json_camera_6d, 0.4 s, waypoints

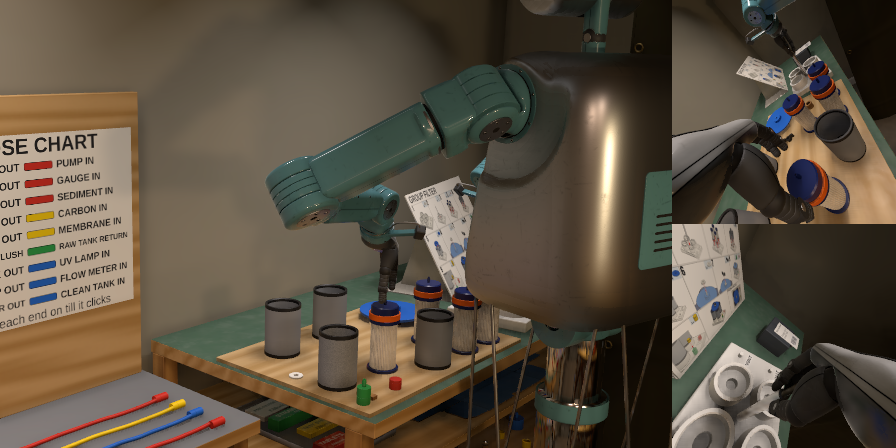R 411 61 2121, -4 98 21, 74 -11 66, 9, tips 13 33 124, 24 57 125, 5 57 125. L 98 131 1727, -3 98 20, -17 20 -97, 77, tips 15 -1 124, 24 -92 125, 6 -93 125. Base. Camera 658, 3 -98 -21
{"right": {"position": [0.411, 0.061, 2.121], "rotation": [-0.671, -0.187, 0.718, 0.740, -0.114, 0.662], "gripper": 0.009, "thumb": [0.013, 0.033, 0.124], "index": [0.024, 0.057, 0.125], "middle": [0.005, 0.057, 0.125]}, "left": {"position": [0.098, 0.131, 1.727], "rotation": [0.985, 0.068, -0.158, -0.168, 0.196, -0.966], "gripper": 0.077, "thumb": [0.015, -0.001, 0.124], "index": [0.024, -0.092, 0.125], "middle": [0.006, -0.093, 0.125]}, "base": [0.000, 0.000, 0.000]}

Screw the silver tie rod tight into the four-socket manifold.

{"right": {"position": [0.411, 0.061, 2.121], "rotation": [-0.980, -0.072, 0.184, 0.195, -0.199, 0.960], "gripper": 0.012, "thumb": [0.014, 0.033, 0.124], "index": [0.024, 0.060, 0.125], "middle": [0.005, 0.060, 0.125]}, "left": {"position": [0.098, 0.131, 1.727], "rotation": [0.985, 0.067, -0.158, -0.169, 0.196, -0.966], "gripper": 0.077, "thumb": [0.015, -0.001, 0.124], "index": [0.024, -0.093, 0.125], "middle": [0.006, -0.093, 0.125]}, "base": [0.000, 0.000, 0.000]}
